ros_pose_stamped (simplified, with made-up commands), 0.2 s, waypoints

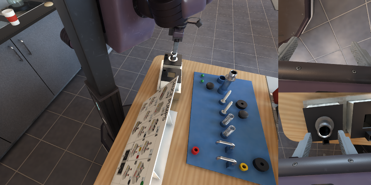R 309 -101 992, 0 0 -100, -78 -63 0, 54. L 60 330 544, 0 0 -100, 0 100 0, 110. Base. Camera -268 -519 1478, 38 50 -78, 77 -63 -3
right_pose: {position: {x: 0.3089, y: -0.1005, z: 0.9920}, orientation: {x: 0.902, y: -0.432, z: 0.000, w: 0.002}}
right_gripper: {position: 0.0538}
left_pose: {position: {x: 0.0602, y: 0.3303, z: 0.5435}, orientation: {x: 0.000, y: -1.000, z: 0.000, w: 0.001}}
left_gripper: {position: 0.1100}
base: {forward: 0.0000, left: 0.0000, turn_left: 0.000}

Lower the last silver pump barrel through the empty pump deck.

right_pose: {position: {x: 0.3097, y: -0.0992, z: 0.9919}, orientation: {x: 0.902, y: -0.432, z: 0.000, w: 0.002}}
left_pose: {position: {x: 0.0607, y: 0.3310, z: 0.5431}, orientation: {x: 0.000, y: -1.000, z: 0.000, w: 0.000}}
base: {forward: -0.0055, left: -0.0034, turn_left: -0.034}
